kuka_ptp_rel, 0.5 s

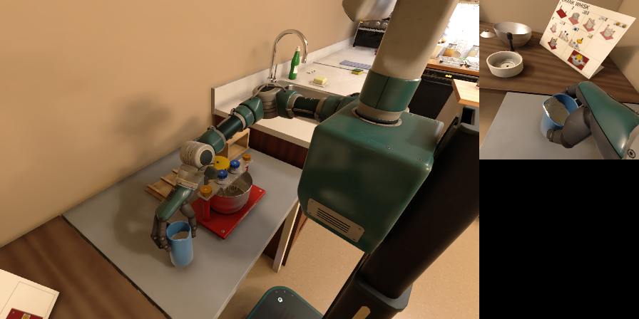R joints 82 6 -103 99 94 -35 15, 321 253 104, -40 10 -91, 19 98 2, 53, tips 14 13 124, 20 81 125, 3 82 126, -12 75 122, -28 76 109. Torso joints 678. Base. Camera -10 450 627, 51 -63 -58, -75 -66 7

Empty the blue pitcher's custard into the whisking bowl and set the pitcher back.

PTP_REL {A1 -0.27, A2 -1.37, A3 -2.98, A4 0.00, A5 -9.18, A6 3.23, A7 13.06}
GRIP(38.5)
